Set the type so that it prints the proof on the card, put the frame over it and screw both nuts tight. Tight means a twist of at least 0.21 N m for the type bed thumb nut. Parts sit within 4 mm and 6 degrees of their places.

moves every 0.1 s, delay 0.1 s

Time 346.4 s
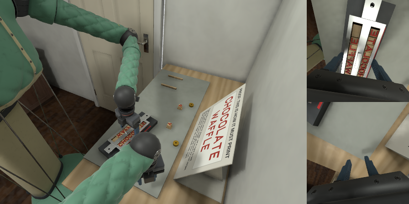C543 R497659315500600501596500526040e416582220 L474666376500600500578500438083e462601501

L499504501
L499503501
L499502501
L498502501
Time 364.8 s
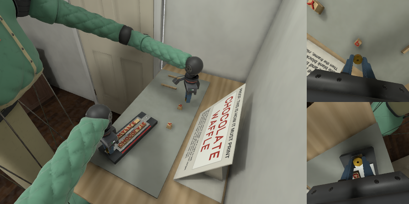C543 R454666350499600501425499566025e431581230 L550660427500600500498500600025e455602513

L443499473499457501500
L441499473500456500500e480529494
L441499473500456500500e480530491
L440500472500455501500e478534487
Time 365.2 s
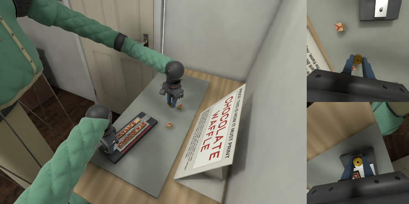C543 R454666350499600501425499566025e431581230 L523660414500600500434500575025e445614514

L441501473500457501500e478536483
L447501475500461500500e478533482
L460503482500470500500
L477506490500483501500
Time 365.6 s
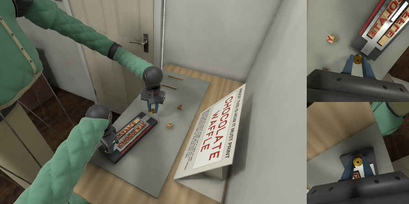C543 R454666350499600501425499566025e431581230 L499660403500600500402500522025e434629509

L491505496500493500500
L498502499500498500500
L500499501
L500498501500500500500
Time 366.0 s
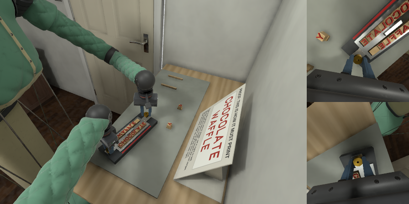C543 R454666350499600501425499566025e431581231 L493663400500600500400500506025e431633507

hold
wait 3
L499499501
L499499502
L499499502
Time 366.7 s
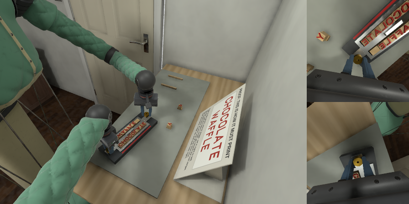C543 R454666350499600501425499566025e431581231 L494663400500600500400500506025e431633507

L499499502
L499499501
hold
hold
L499501501
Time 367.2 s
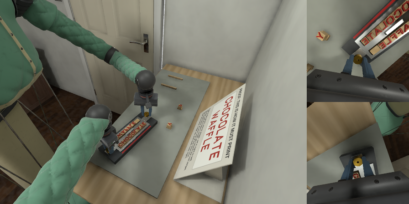C543 R454666350499600501425499566025e431581231 L494663401500600500400500506025e431633507

L499503501
L499504501
L499504501
L499503501
